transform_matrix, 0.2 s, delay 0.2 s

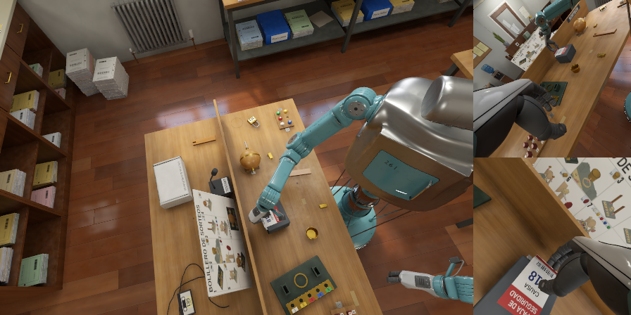R 481 -346 101, -27 17 -95, 81 -49 -32, 30, tips 15 23 124, 21 67 125, 4 69 125. L 395 196 217, 0 0 -100, -47 88 0, 39, tips 15 -20 124, 21 -74 125, 4 -74 125. Base. Camera 715 -171 1311, -30 -34 -89, -61 79 -10
right matrix: 0.520 0.809 -0.274 0.481 0.854 -0.492 0.169 -0.346 0.002 -0.322 -0.947 0.101; gripper: 0.030; thumb: 0.015 0.023 0.124; index: 0.021 0.067 0.125; middle: 0.004 0.069 0.125
left matrix: -0.884 -0.468 -0.002 0.395 -0.468 0.884 0.002 0.196 0.001 0.003 -1.000 0.217; gripper: 0.039; thumb: 0.015 -0.020 0.124; index: 0.021 -0.074 0.125; middle: 0.004 -0.074 0.125
base: 0.000 0.000 0.000

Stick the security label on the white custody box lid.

right matrix: 0.519 0.811 -0.269 0.485 0.855 -0.493 0.163 -0.348 -0.001 -0.314 -0.949 0.100; gripper: 0.018; thumb: 0.015 0.029 0.124; index: 0.021 0.059 0.125; middle: 0.004 0.062 0.125
left gripper: 0.040; thumb: 0.015 -0.019 0.124
